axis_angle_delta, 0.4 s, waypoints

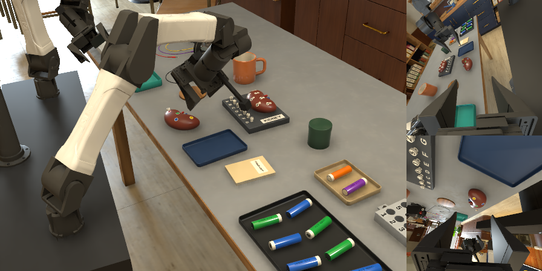R 450 -15 107, -25 61 -75, -88 -46 -8, 75. L 229 270 180, 37 -79 -48, -89 -15 -44, 75. Camera 133 -1031 720, 25 79 -56, 94 -33 -5

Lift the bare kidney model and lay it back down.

right position: -0.2 3.4 -0.8; rotation: 0.26 -0.26 0.93 7.2
